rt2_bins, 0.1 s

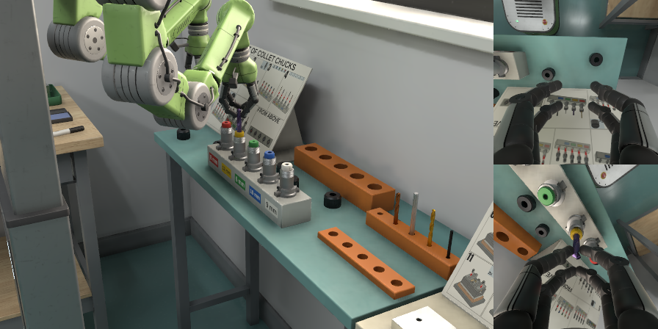R 433 136 190, 14 21 -97, -83 55 0, 7, tips 18 -10 147, 18 13 147, -18 6 145, -18 -6 145. L 442 423 187, 1 0 -100, 0 100 0, 42, tips 18 29 146, 18 -29 147, -18 -29 146, -18 29 146. Base. Camera -199 -1179 655, 41 83 -39, 89 -45 -1

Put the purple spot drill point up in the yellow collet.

0 128 128 128 128 128 128 255 128 125 130 128 134 130 128 132 130 128 124 130 128 128 128 128 128 128 171 128 128 128 128 128 128 128 128 128 128 128 128 128 128 128
